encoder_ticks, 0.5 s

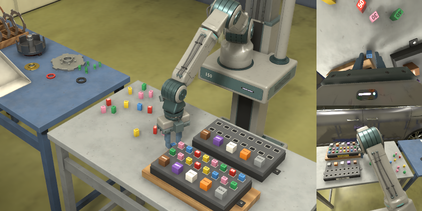R joints -20 52 -18 78 18 53 110, 666 104 34, 0 0 -100, -93 37 0, 33. Torso joints 426. Camera 1736 888 1107, -65 -51 -57, -62 78 0
1818,2636,1847,2934,2248,2654,3299,33,426

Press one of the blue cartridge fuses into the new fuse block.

1818,2642,1849,2937,2250,2645,3298,0,426
